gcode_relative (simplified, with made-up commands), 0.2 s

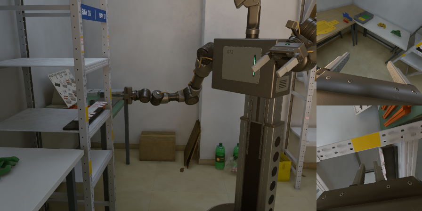R 387 -784 985, 71 -70 0, 0 0 -100, 24. L 465 328 1264, 77 -28 -58, -34 -94 0, 110. Base. Camera 1327 806 1380, -62 -74 -25, -77 64 0

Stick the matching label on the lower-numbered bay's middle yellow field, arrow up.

T1 G91 G1 X10.6 Y-1.8 Z-31.0
